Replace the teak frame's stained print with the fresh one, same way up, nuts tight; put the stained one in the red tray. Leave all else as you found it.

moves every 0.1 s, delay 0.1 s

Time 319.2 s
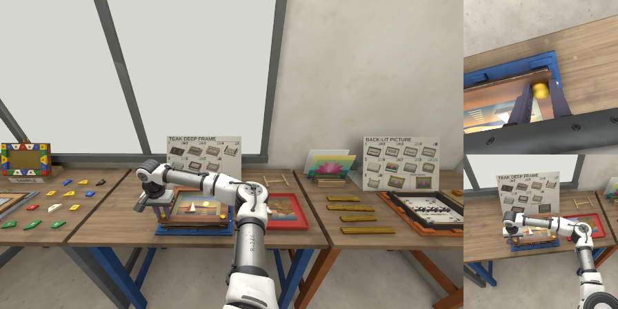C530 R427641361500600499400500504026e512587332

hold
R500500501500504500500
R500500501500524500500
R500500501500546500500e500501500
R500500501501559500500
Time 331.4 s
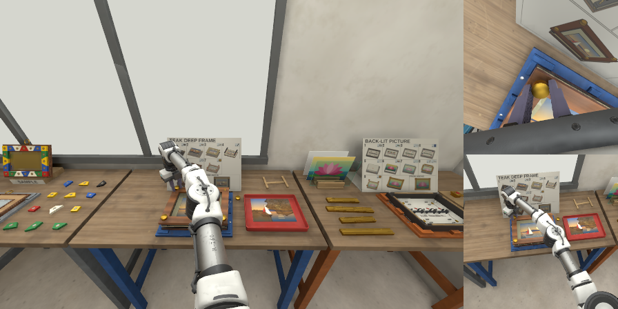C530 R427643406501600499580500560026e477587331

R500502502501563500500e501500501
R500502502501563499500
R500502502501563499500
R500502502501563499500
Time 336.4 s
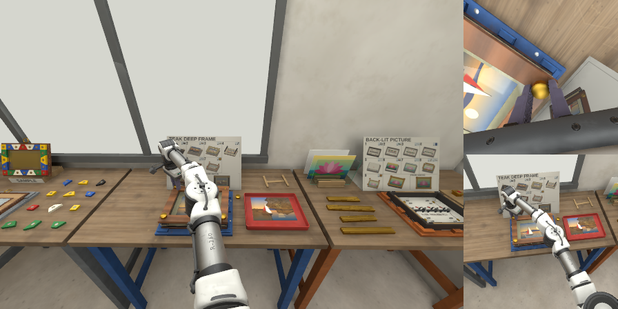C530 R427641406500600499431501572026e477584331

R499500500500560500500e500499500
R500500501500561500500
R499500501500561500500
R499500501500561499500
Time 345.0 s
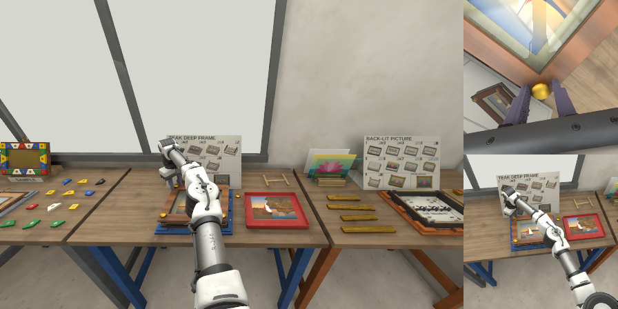C530 R427640406500600499438499422035e477585331

R500500500500454500500e500497500
R500500500500441500500
R500500500500440501500
R500501500500440501500
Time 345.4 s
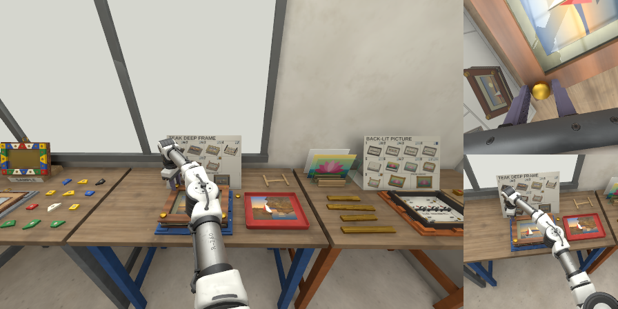C530 R427640406500600500484500401035e477584331

R500500500500440500500
R500500500500439500500e499496501
R500500500499439500500
R501499501499440500500
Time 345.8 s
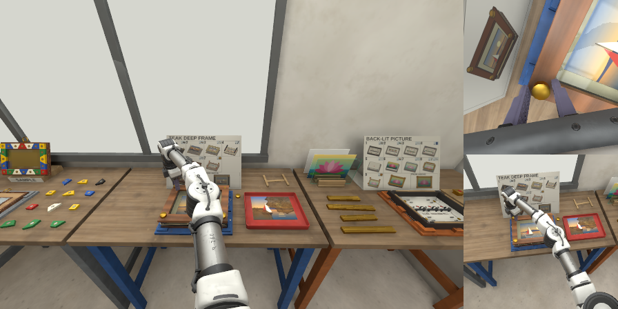C530 R427640406500600500565500424035e478584331

R500500500500440501500
R500501500500440501500
R500501500500439500500
R499500500500439500500
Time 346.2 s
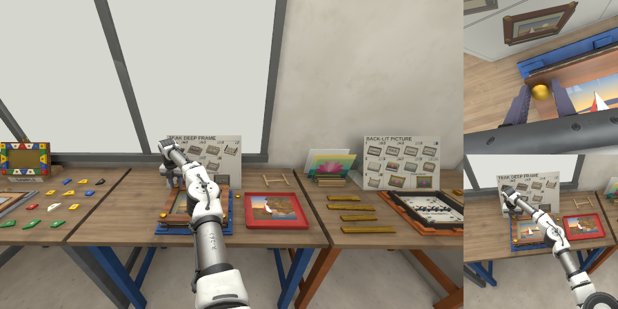C530 R427640406500600500600500498035e478584331

R500500500500440500500e500496501
R500500500499440500500
R501499500500440500500
R499500499500439501500
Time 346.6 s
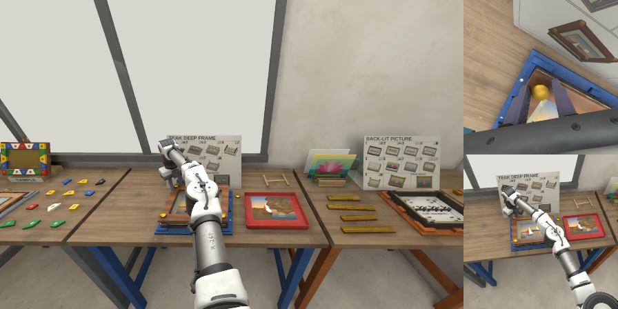C530 R427640406500600499567500574035e477584331

R500500500500439501500
R500500500500440500500
R500500500500440500500
R500500500500439500500
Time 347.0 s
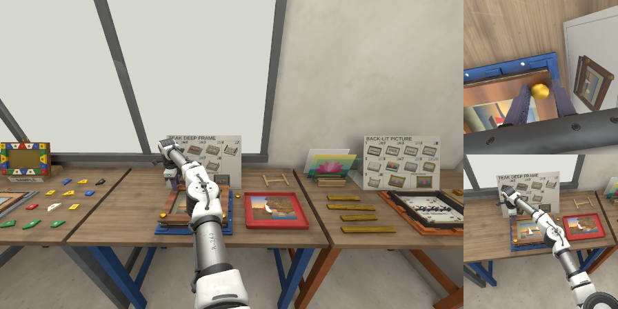C530 R427640406500600500487500599035e478584331

R501500500500443500483
R500500500500463500500
hold
hold
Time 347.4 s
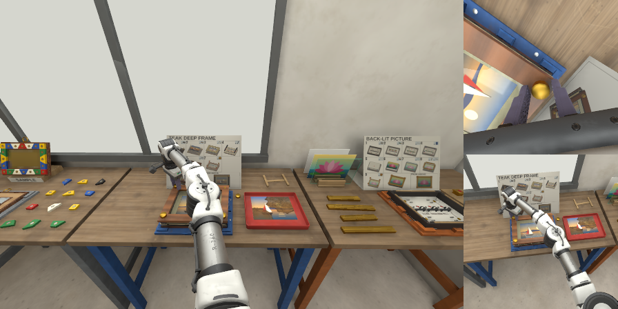C530 R427640406500600500424500565035e478585331

hold
R500500500500500500500
R500500500500504500500
R500500500500524500500
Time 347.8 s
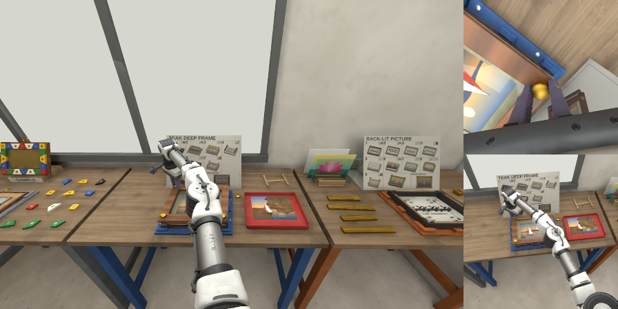C530 R427640406500600499423501563025e478585331

R500500500500546500500
R500500501500558500500
R500500501500561499500e498493499
R500500501500562499500
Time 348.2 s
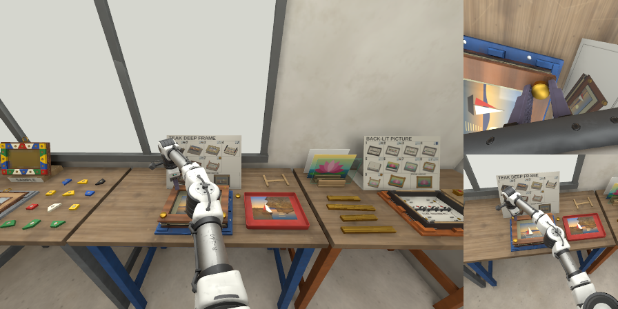C530 R427640406500600499466501594025e478586331

R500500501500562499500
R500500501500561500500
R500500501501561500500
R500500501501561499500e501498500
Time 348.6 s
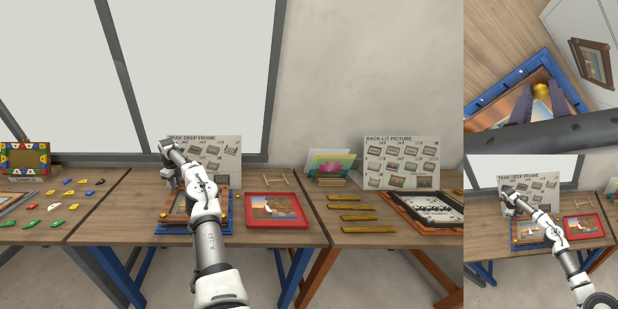C530 R427640406500600499550501587025e477584331

R500500501501561499500
R500500502501561499500
R500500502501562499500
R500500502501562499500
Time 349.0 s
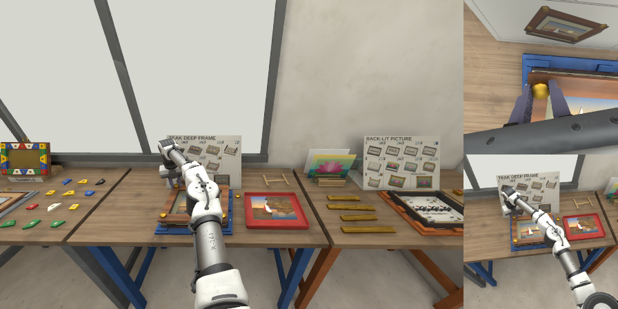C530 R427640405500600499598500519025e478584331

R500500502501561499500e499497500
R500500502501561499500
R501500502501561499500
R501500501500562499500
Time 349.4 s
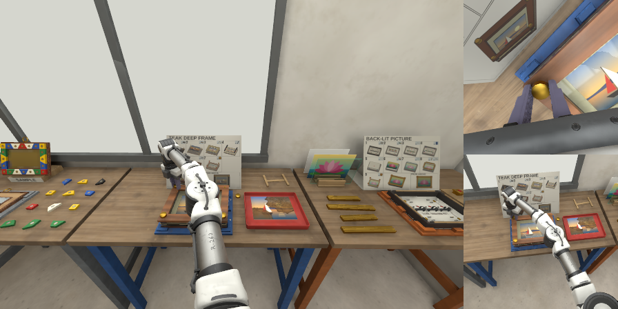C530 R427640406500600499578499437025e477584331

R501500501500562499500
R501500501500562499500e500498499
R501500501500558499500
R501500501500537499500
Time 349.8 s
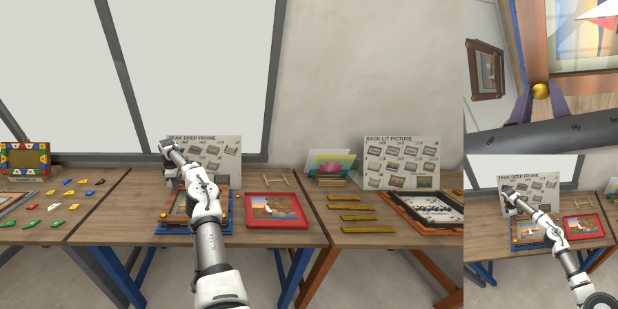C530 R427640406500600499502499400025e478585331

R501500501500516500500
hold
hold
R500500500500500500500
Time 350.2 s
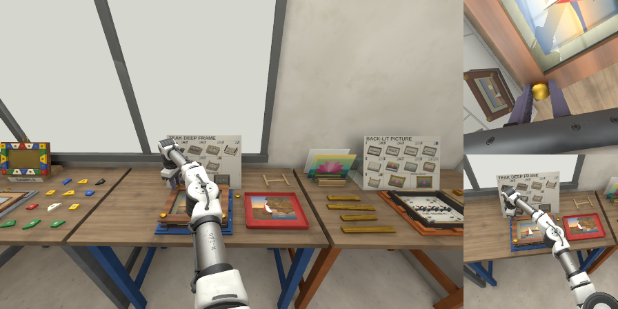C530 R427640406500600499470499405025e478584331

hold
hold
hold
R500500500500500500512
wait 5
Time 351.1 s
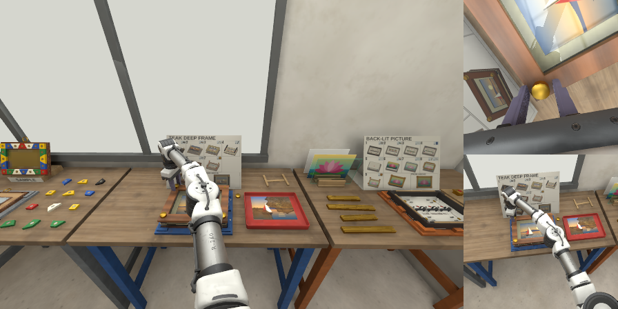C530 R427640406500600499469499405037e478584331

R501499500500498500500
R506487500500484500500
R514472501500465500500
R529472501500452500503
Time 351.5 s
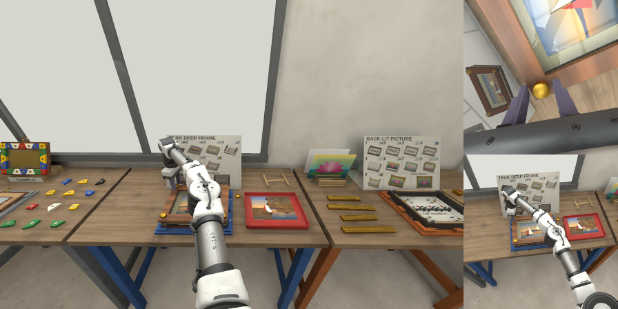C530 R429637405500600499484499401037e479584331

R544484500500449500500e550495506
R555496500500449500500e560499505
R558500499499449501500
R558500499499449501500
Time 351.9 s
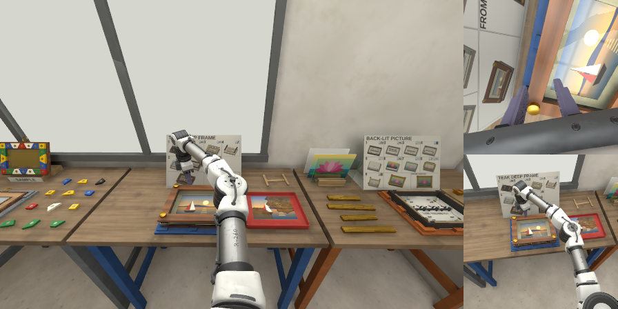C530 R447631406501600500553500415040e497581333

R558501499499449500500
R558500499499449500500e546500492
R558500499499449500500e543498490
R559499499500448500500e541498489
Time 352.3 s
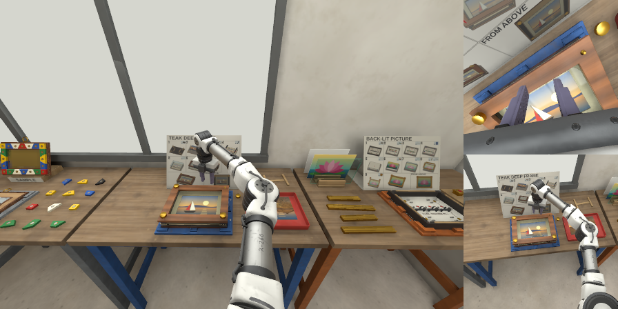C530 R471631405500600499596500471040e518583331

R558500499500448500500e537500488
R557501500499449500500e534500487
R555503499499449500500e530500487
R546513499500449500500e524504490
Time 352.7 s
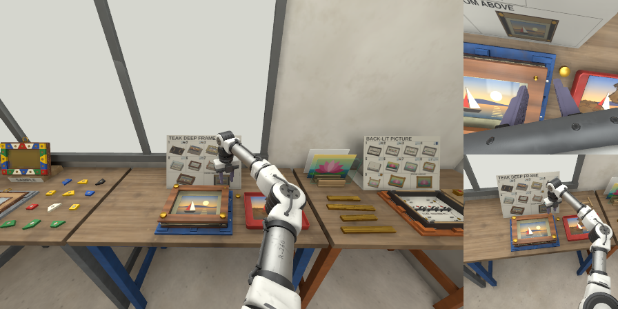C530 R494631405500600499590500543040e534582326

R533525499500449500500e517511492
R518540500500453500500e509518495
R507550500500460500500
R501539500500474500500
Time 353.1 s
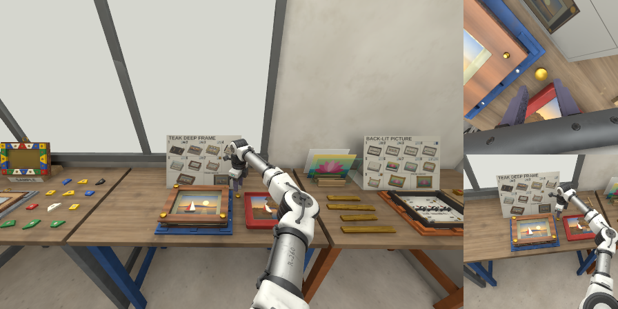C530 R506643405500600500543500590040e542586322

R499517500
R500502500
hold
hold
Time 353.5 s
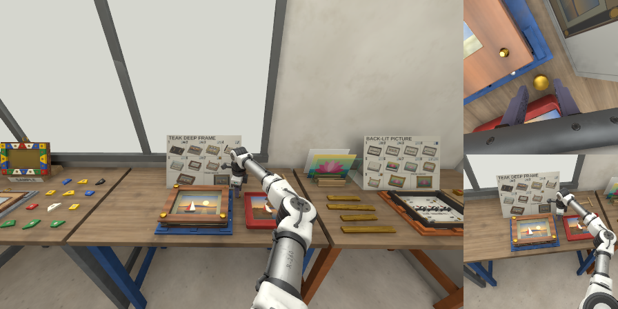C530 R506650405500600499528500596040e542591322

R500505500500501500500
R499511500500503500500
R499514500
R500512500
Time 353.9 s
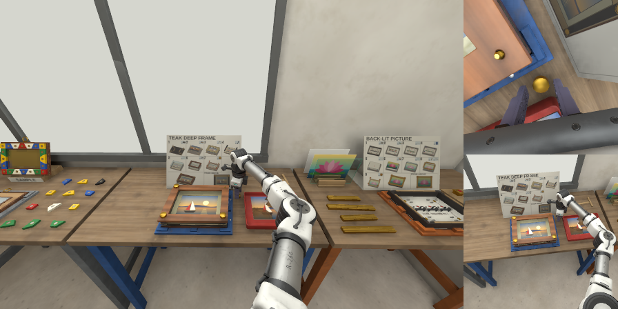C530 R506653405500600499531501595040e542592322

R501507500
hold
R500500500
R500500500501500500481
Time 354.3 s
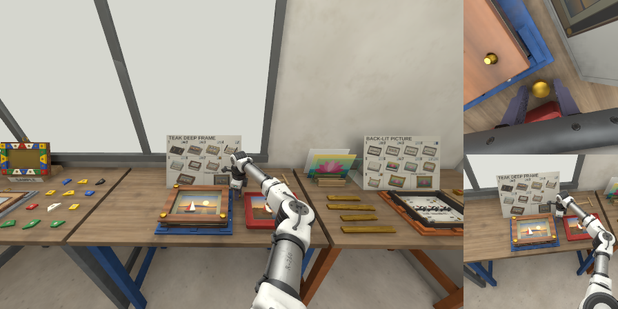C530 R506656405500600499531501595040e541594322

hold
R500500500500500500500
hold
hold
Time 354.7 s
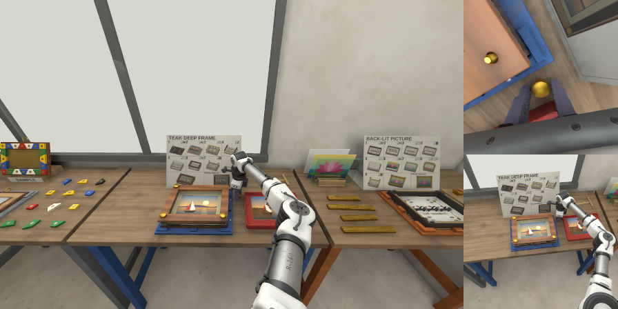C530 R506656405500600500531500595027e542594321

hold
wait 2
R500479500500496500500
R500459500500489500500e503477501
R500451500500471500500e503473500
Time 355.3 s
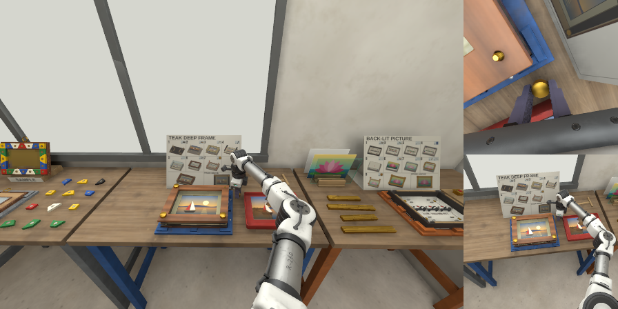C530 R506651405500600500527500596026e542593321

R499457499500453500500e501477501
R497463500500443500500
R493466501500441500500
R484474501499440500500e489484505
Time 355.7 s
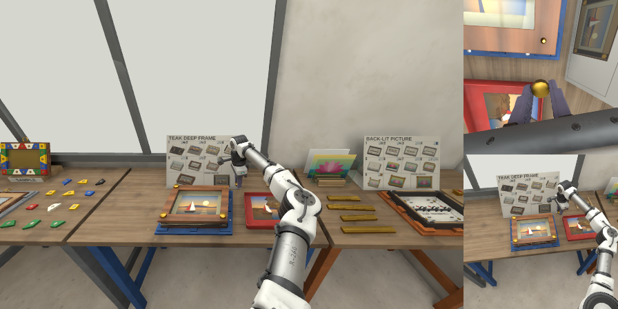C530 R505632405500600500453500588026e542582322

R475482501499440500500e485485507
R468492501500440500500e484493507
R466499501500440500500e482500508
R474506500500440500500e486502507
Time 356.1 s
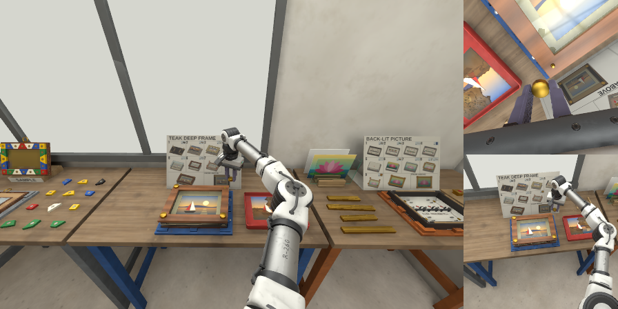C530 R495627405500600500406500533026e537579325

R485508500500444500500
R495505500500464501500
hold
R500500500500498500500
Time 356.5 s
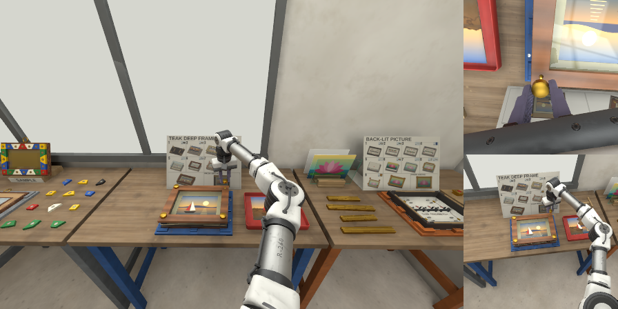C530 R489630405500600500404500470026e533580326

R500500500
R500501500
R500507501
R499514501
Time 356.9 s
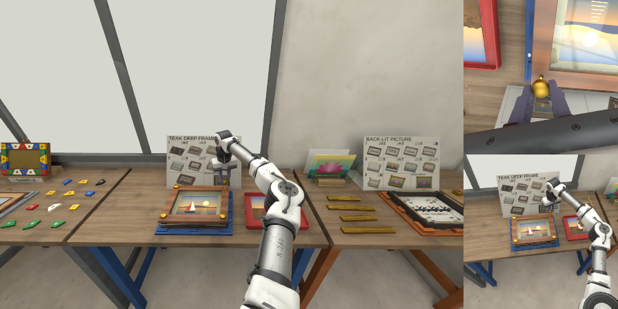C530 R489631405500600500405500470026e533581326

R499518500
R499517500
R500512500
R500507500500499500500
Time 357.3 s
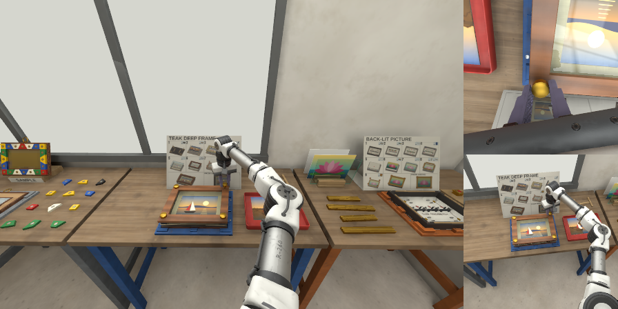C530 R489637405500600500404500470026e533584326

R500505500
R500504500
hold
R500501500
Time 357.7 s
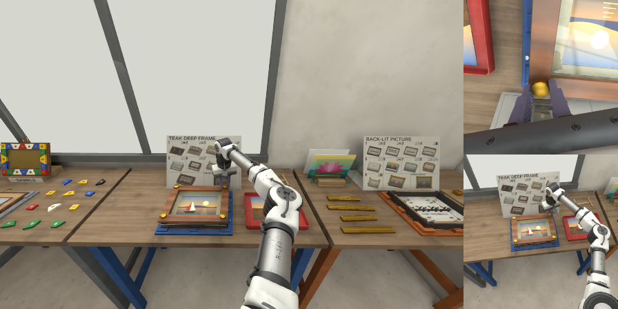C530 R489639405500600500405500470026e533586327

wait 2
R500501500500525500500e501499499
R500501500500550500500
R500501500500562500500e501501499
R500501500500562500500
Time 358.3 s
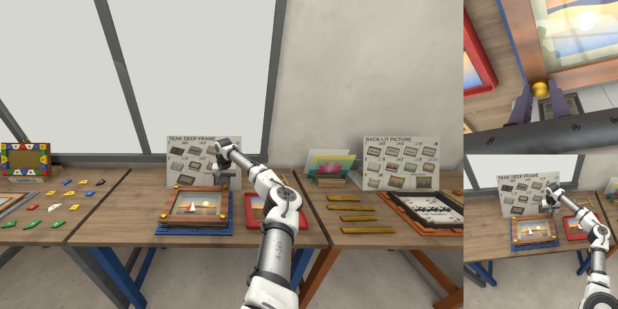C530 R489639405500600500403500524026e533586327

R499501500500563500500e501499499
R499501500500563500500
R499501500500563500500
R499501500500563500500e500503500
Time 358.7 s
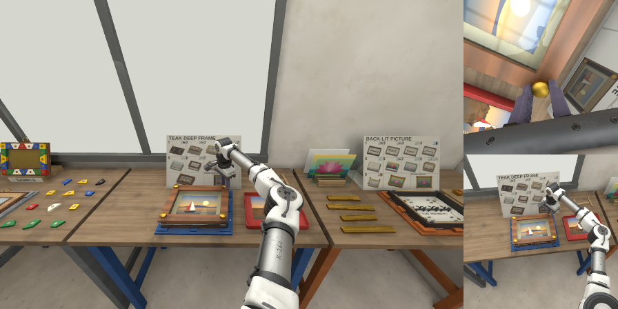C530 R489639405500600500448500585026e533585326

R499501500500563500500
R498501501500563500500e499501500
R498501501500563500500
R498501501500563500500
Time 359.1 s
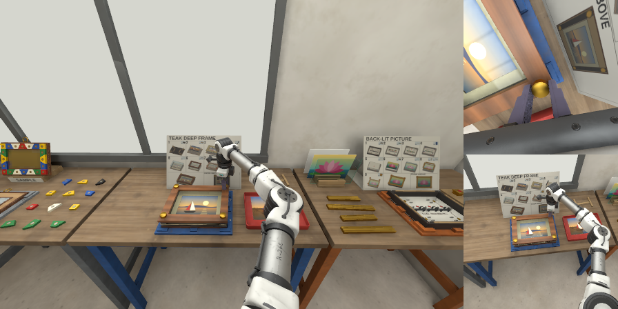C530 R489639405500600500534500594026e533586326

R498501501501563500500e500502500
R499501502501563500500
R499501502501563500500e499501501
R499501502501563500500
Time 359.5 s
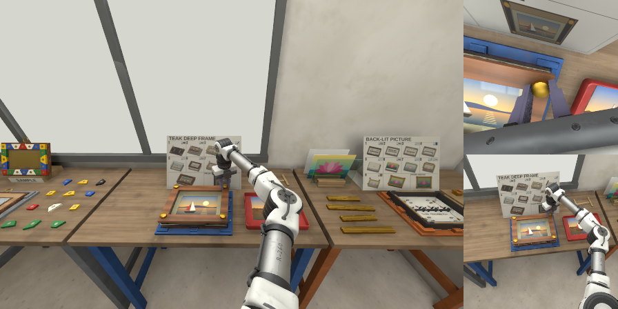C530 R489639405500600499594500533026e533588327

R499501502501563500500e500502500
R499501502501563500500
R500501502501563500500e499502501
R500501502501563500500
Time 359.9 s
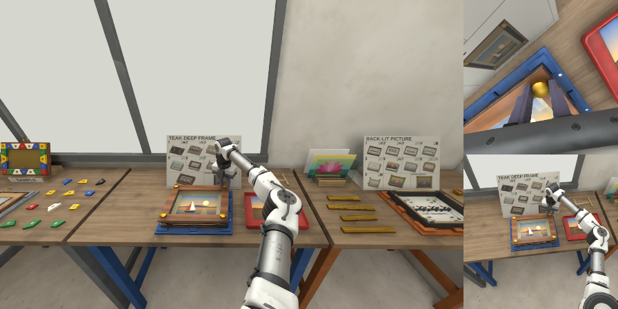C530 R489639405500600499585499447026e533588327

R500501502501563500500e500502500
R500501502501563500500
R500501501501563500500
R501501501500563500500e499505500
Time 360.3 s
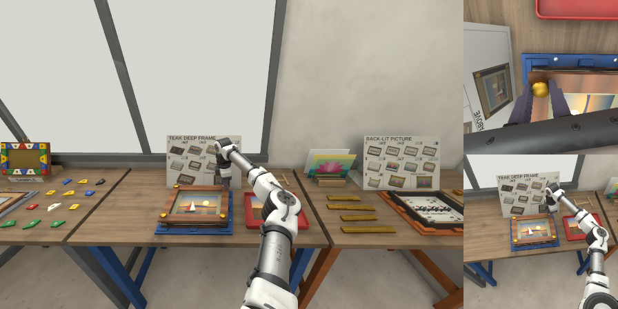C530 R489639405500600500512500401026e532589327

R501501501500563500500
R501501501500559499510e499501500
R500501500500538499509
hold
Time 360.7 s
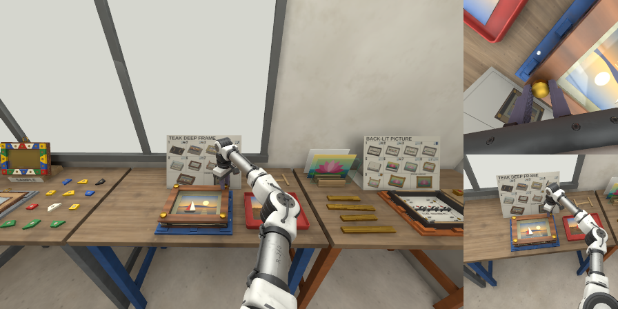C530 R489639405500600500434500425027e532591327

R500500500
hold
hold
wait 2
R500500500500477500500
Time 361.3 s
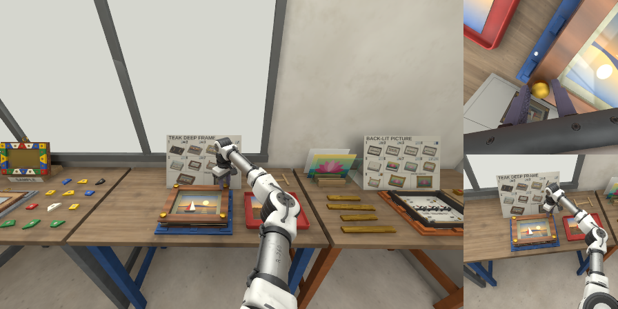C530 R489639405500600500431500428035e532591327

R500500500500453500500
R500500500500441501500e502495500
R500500500500440501500
R500500500500440500500
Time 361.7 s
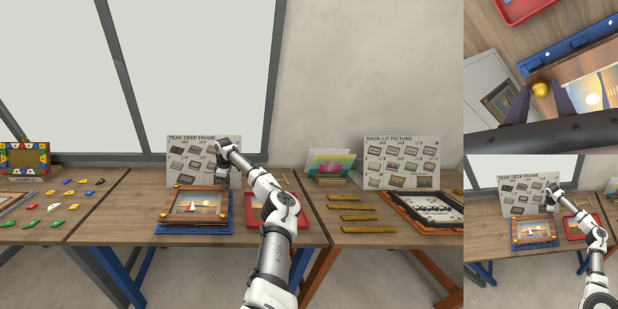C530 R489639405500600500486500401035e532590326

R500500500500440500500e501495500
R500500500500439500500
R500500500500439500500
R499500500499439500500e499497500
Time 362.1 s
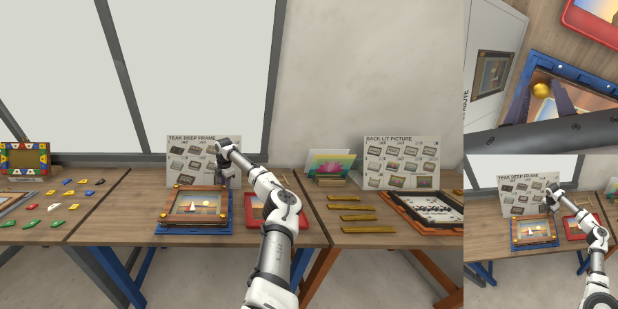C530 R489639405500600500574500432035e533589326

R500500500499440500500
R500500500500440500500
R500500500500440501500e501497500
R500500501500440500500
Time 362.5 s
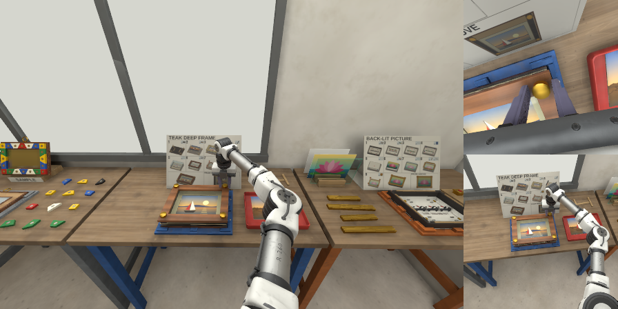C530 R489639405500600500600500500035e533588326

R501499501500440500500
R500500499500439500500e501498500
R500500500500439500500
R500500500500439500500e500495501
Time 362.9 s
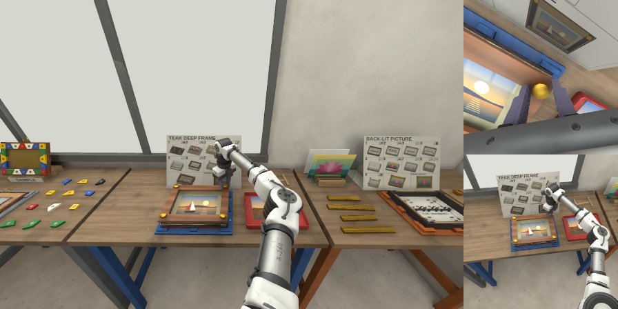C530 R489639405500600500565500576035e533587326

R500501500500440500500
R500500500500440500500
R500499500500440500500e500497500
R500500500500439500500
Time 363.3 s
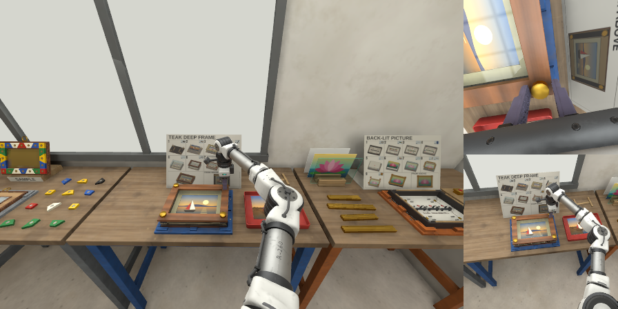C530 R489638405500600500485500599035e533585326

R500500500500443500486
R500501500500463500500
hold
R500499500500498500500
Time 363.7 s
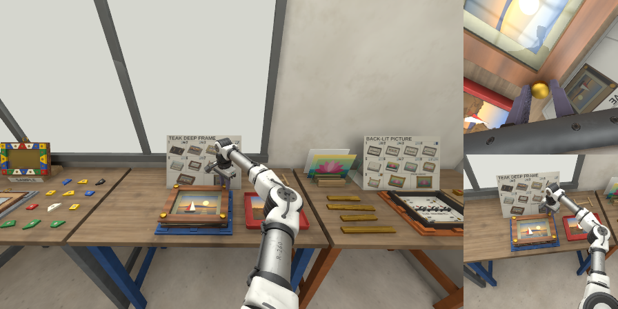C530 R489639405500600500428500570026e533586326

hold
hold
R499500500500504500500
R499500501500524500500e500498499
R499500501500546500500
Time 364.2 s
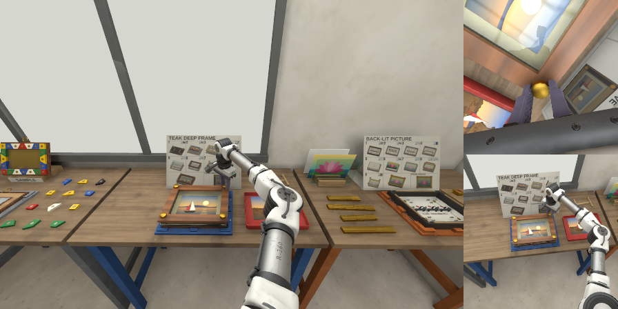C530 R489639405500600500430500571026e533586326

R499500501500558500500e500500499
R499500501500561500500
R499500501500561500500e500501499
R499500501500561500500
